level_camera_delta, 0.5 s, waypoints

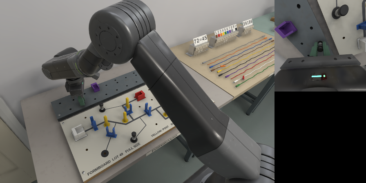R -246 571 532, 0 100 0, 19 0 -98, 16. Base. Camera 591, 1 69 72, 100 -2 0

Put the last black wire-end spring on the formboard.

R511438480500500501484 B500500500
